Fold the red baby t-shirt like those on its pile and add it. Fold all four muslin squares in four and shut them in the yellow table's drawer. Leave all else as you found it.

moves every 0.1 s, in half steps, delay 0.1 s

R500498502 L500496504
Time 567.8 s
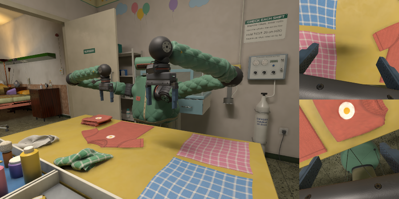C509 R423543518500600500424500565110e329503599 L511530396500600500424500565110e614501464

R500494502 L500492504
R500486504e502494494 L500484502e490486494
R500474504e500482494 L500474502e490472494
R500464504e500472492 L500462504e490460494
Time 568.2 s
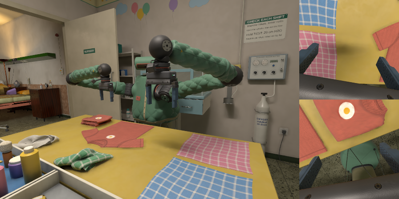C509 R423542518500600500424500565110e329502599 L511528395500600500424500565110e614501464

R500454504e502464492 L500452504e490452494
R500446502e502458494 L500444504e488450494
R500444502e504458494 L500444504e488452494
R500448502e502462492 L500448504e488454494
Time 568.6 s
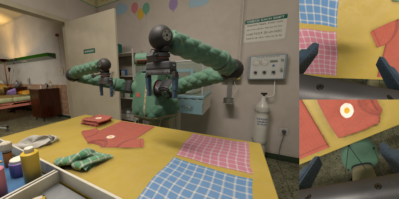C509 R423532518500600500424500565110e329493600 L511518396500600500424500565110e614492464

R500456504e502466492 L500454504e490454494
R500456502e502464492 L498454502e490452494
R500454502e502462494 L498452502e488454494
R500460504e502468494 L500458504e490458494
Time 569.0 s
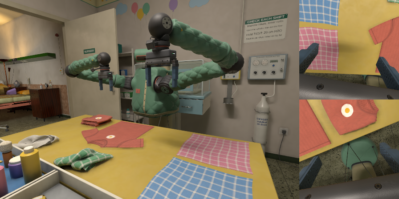C509 R423523518500600500424500565110e329484600 L511509395500600500424500565110e614483464

R500462504e500470492 L500460504e490460494
R500458504e500468492 L500458504e490456494
R500454502e502462492 L500452504e490454494
R500452504e502462494 L500450504e490452494
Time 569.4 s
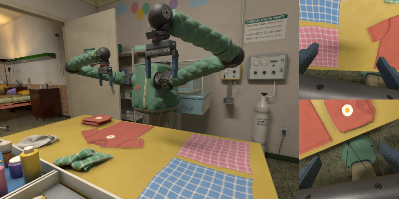C509 R423514518500600500424500565110e329476600 L511501395500600500424500565110e614475464

R500458504e502466492 L500456504e490454494
R500456504e502466492 L500454504e488454494
R500456502e502466492 L500456502e488456494
R500460502e502468492 L500458502e488458494
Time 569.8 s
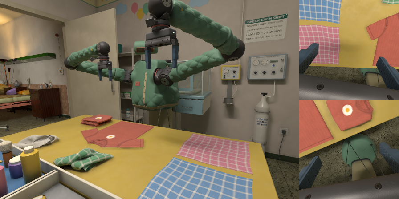C509 R423505518500600500424500565110e329467600 L511492396500600500424500565110e614466464

R500462502e500470492 L500460504e490458494
R500458504e500466492 L500456504e490456494
R500458504e500464492 L500456504e490454494
R500464504e500468492 L500462504e490454494
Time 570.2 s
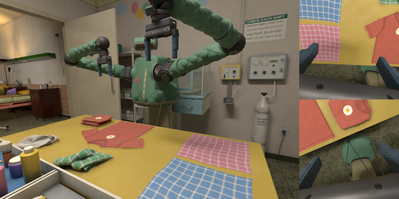C509 R423497518500600500424500565110e329459600 L511483395500600500424500565110e614458464

R500476504e500480492 L500474504e490466494
R500488504
hold
R500496502
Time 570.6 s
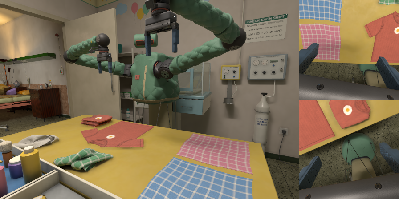C509 R423494518500600500424500565110e329453600 L511480396500600500424500565110e615452464

hold
hold
R504498502500498500497 L484498516500498500497
R510500500500498500490 L466504526500498500490
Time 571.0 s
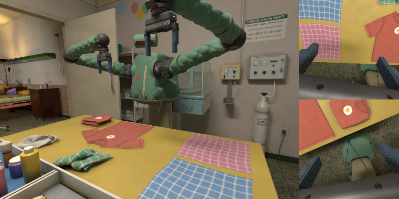C509 R424494518500600500424500565110e329453600 L511480396500600500424500565110e615452464

R516502496500496500500 L444512539500496500500
R520506494498496500494 L431518545500496500487e460476482
R522510492498494500500 L425522549500494500500e456470483
R522512494500494500494 L425524551498494500493e454474481
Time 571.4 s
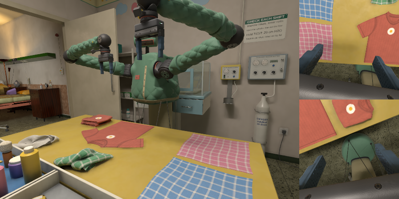C509 R427495516500600500422500563094e330453596 L499484403500600500422500563094e610449462

R522516494500494500500 L427528553500494500500e452478481
R522518494500496500494 L427530553500496502495e446478479
R522522494500496500500 L427532551500496502500e448494475
R522522494498494500494 L427532549500496500494e444506469
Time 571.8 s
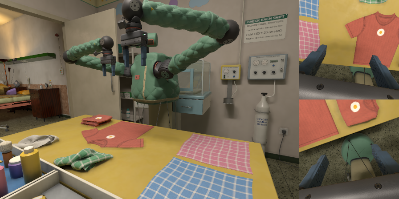C509 R432499514500600500420500560082e332455591 L483490413500600500420500560082e602444459

R522528494 L429538549500494500500
R520528494500496500494 L429538549500494500494
R520532494500496500500 L433538547500496502500
R520534494500494500495 L433540547500496502495e436488479
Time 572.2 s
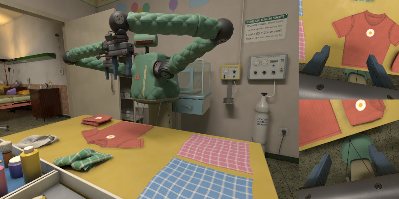C509 R436505512500600500418500557070e334457586 L468499423501600500418501557070e592444454

R520536496 L435546545e432490479
R518538496498496498495 L435546545500496500495e430492479
R518542496498496498500 L437548545e428498479
R518544496500496500496 L437550545500496502496e426496481
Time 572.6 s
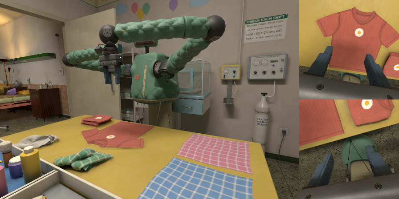C509 R440514510500600500416500555060e336462581 L454509431501600500416501554060e580442450

R518546496 L439554543
R518546496500498500496 L440554541500498500495
R518550496498496500500 L440556541500498500500
R516550496498496500496 L440556541500498502497
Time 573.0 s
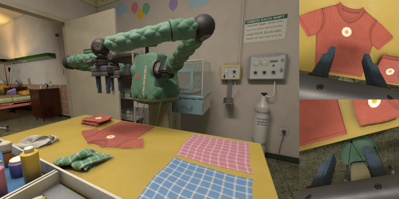C509 R444524509500600500415500553052e338467577 L441521440501600500415501553051e567441447

R516554496 L442558541500498502500e422512485
R516554496500498500496 L444562541500498500496
R514554498 L446562537498498500500
R514558498500498500497e508538484 L448566537500498500497
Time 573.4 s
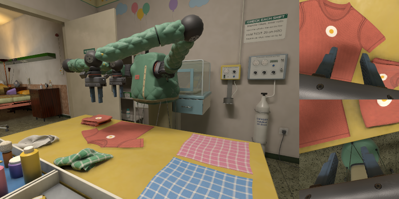C509 R447536507500600500414500551044e340474573 L429535448500600500414500551044e552443444

R514558498e510538484 L448564537
R514560498e508542488 L448564535500498502497e420526493
R512562498e508546488 L452568535e448516495
R510566498498500500495e508546490 L452570533e422540493
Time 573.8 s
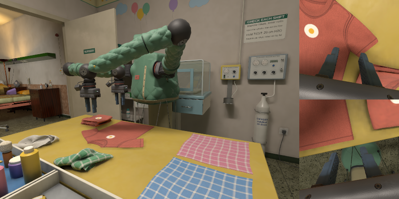C509 R450550506500600500414500550041e342481569 L418549454500600500413500550038e538447443

R510572500e508552490 L458576528e422550493
R510576498e506550492 L460578526500502498497
R508574500 L470572522
R506558500 L476558518498500502500
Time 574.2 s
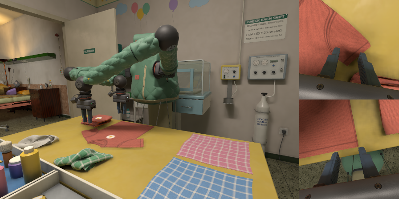C509 R452565505500600500414500550036e344490567 L410566460501600500414501551035e523454442

R504544502 L484542514
R504528502 L490526512
R502512504 L494510508500500500500
L498502504
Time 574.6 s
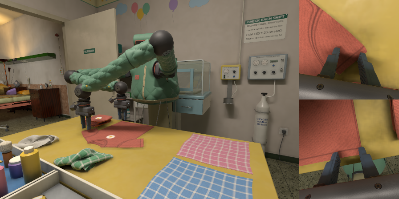C509 R452574505500600500414500550036e345497565 L407574462500600500414500550035e517459442

hold
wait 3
L500494504
R500494504 L500492504
hold
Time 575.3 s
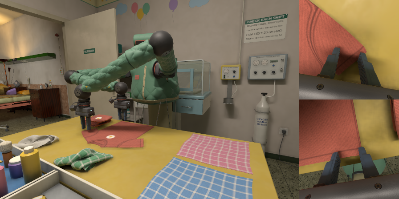C509 R452574505500600499414500550036e345497566 L406575462500600500414500550035e517460442

hold
R500498502
hold
R500500502 L500500504
R500504502 L500502504
R500506504 L500506502
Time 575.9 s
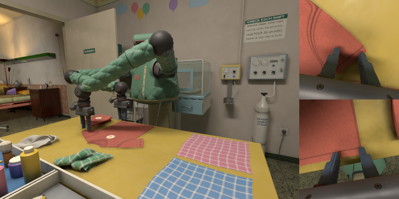C509 R452574505500600499414500550036e345497566 L406574462500600500414500550035e517460442

R500508504 L500508502
R500508502 L500508502
R500508502 L500508504
R500506502 L500506504e484512500
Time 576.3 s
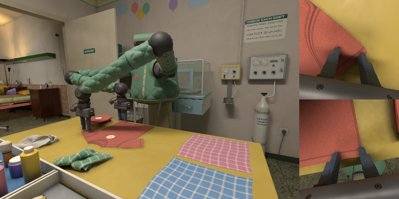C509 R452576505500600499414500550036e345499566 L406576462500600500414500551035e516461442

R500506502 L500508504e484512500
R500506502 L498506502
R500508504 L500508502
R500508502500500500497 L500506502
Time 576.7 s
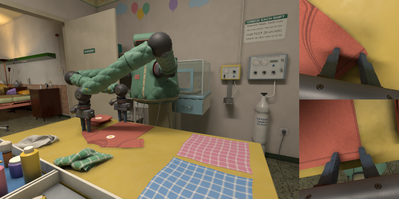C509 R452578505500600499414500550036e345499566 L406579462500600500414500551035e515461442

R500508502500500500509 L500508502
R500496504 L500496502
hold
hold
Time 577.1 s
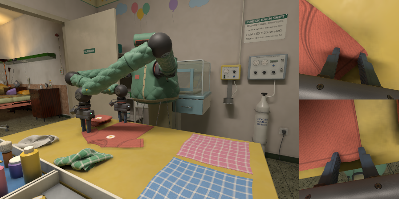C509 R452579505500600499414500550035e345500566 L406579462500600500414500550035e515462441

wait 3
L500498502
R500500502 L500500502
L500502502
R500502502
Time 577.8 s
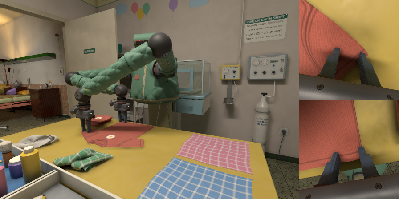C509 R452579505500600499414500550035e345500566 L406579462500600500414500550035e515462441

hold
L500502502
R500502502500500500494 L500502502500500500494
hold
hold
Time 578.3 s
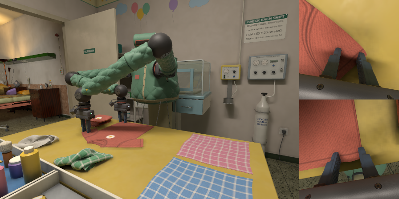C509 R452579505500600499414500550035e345500566 L406579462500600500414500550029e515462441

hold
hold
hold
R500502504500500500496 L502504502500500500495
L502502502
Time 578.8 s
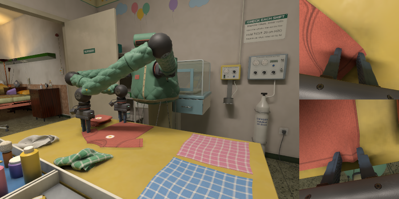C509 R452579505500600499414500550026e345501566 L406579462500600500414500550029e515463441

hold
L500502504
R500502502500500500495 L500502504498500498495
hold
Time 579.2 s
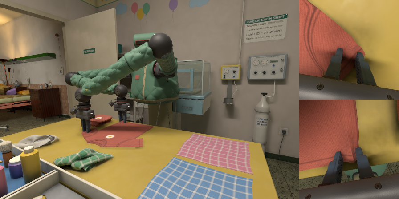C509 R452579505500600499414501550021e345501566 L406579462500600500414500550020e516463441

hold
L502502502500500500500
R498502502500500502495 L502502502500500500496
hold
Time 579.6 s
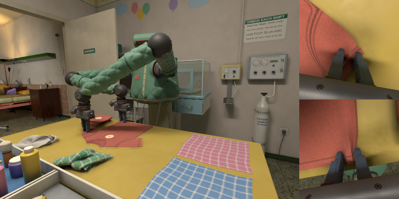C509 R452579505501600499414501550016e345501566 L406579462500600500414500550016e515462441

hold
R500502504
R500502504500500500495 L500504502500500500494
hold
L500502502
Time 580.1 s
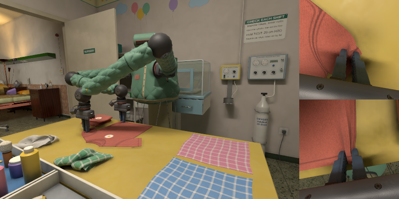C509 R452579505500600499414500550012e345501566 L406579462500600500414500550011e515463441

hold
R498502502500500500494 L500502504500500500494
R500504502500500500494 L500502504500500500495
R500502502
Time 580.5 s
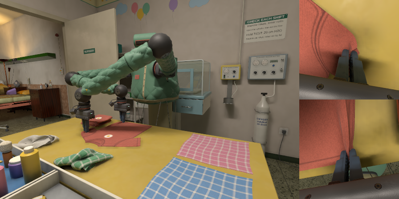C509 R452579505500600500414501550004e345501566 L406579462500600500414500550004e515463441

hold
L502502502
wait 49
R500494502 L502490502
R500484502 L504474502498500498500
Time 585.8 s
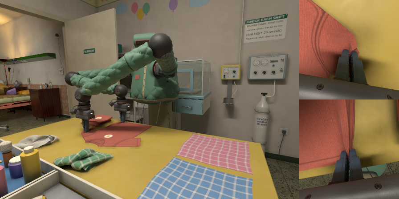C509 R452579505500600500414500550004e345501566 L406579462500600500414500550004e516463441

R502470500500500502500 L504450500
R504460498 L506434500e508472504
R506454498 L512426498
R506454498 L514428496
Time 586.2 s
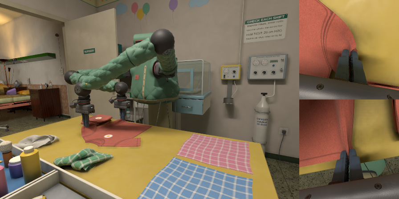C509 R453573504499600500414500550004e345498565 L407569461500600499414501550004e518458442

R506454498 L516430492
R508456496 L516432490
R508456496 L520432488e524476504
R510456496 L522434490
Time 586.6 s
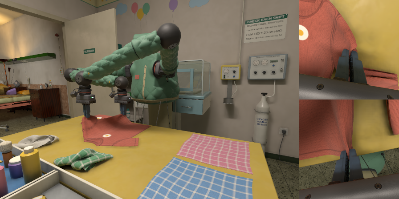C509 R454564503499600500414500550004e346493564 L411555459500600499414500550004e526452442

R510454496e506476492 L522432490
R512454496 L524436488
R512452494 L526434486
R514452494 L528438486
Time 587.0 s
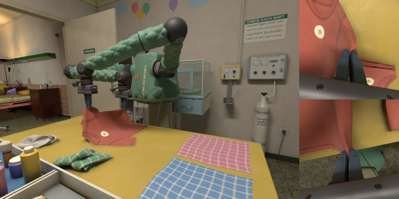C509 R456555502499600500414500550004e347487562 L416542456500600499414501550004e534445443

R514448492500498500500 L528436484500498500500e530484506
R516448492500496500500 L530440484500496500500
R516448492500494500500 L532440482500494498500
R518450490500494500500 L534442482500494498500
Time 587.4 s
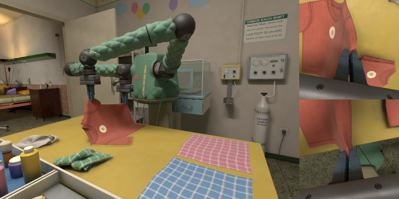C509 R460545499499600500413499549004e350482560 L422529452500600500413500549004e543441445

R516450490500494500500e516476486 L534442480500494500500
R516448490500492500500e514472488 L536442478500492500500
R514448492500492500500 L536444478498492500500
R510450494500490500500 L536446480498490500500e530490508
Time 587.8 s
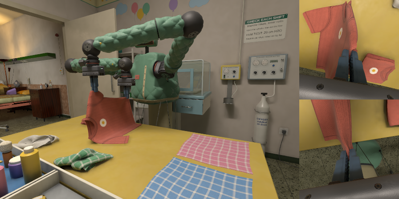C509 R463534497499600500410499544004e353475557 L429518447500600500410500544004e552438446

R506450494500490500500 L538446478500490500500e530490508
R502450496500490500500 L538446476500488500500
R498452494500488500500 L540448474500488498500
R494452492500484500500 L540450474500486498500
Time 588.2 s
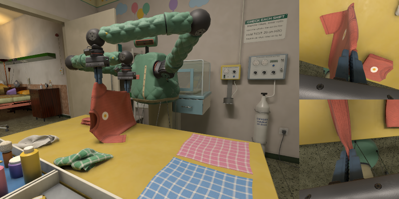C509 R464525495499600500407499538004e355470556 L437507441500600499407500537004e562435448

R490452488500482500500 L540448472500482500500
R486454486500480500500 L540450470500478500500e528496508
R484454484500478500500 L540452470498478500500e524496508
R482454482500476500500 L540452470498476500500e524496508
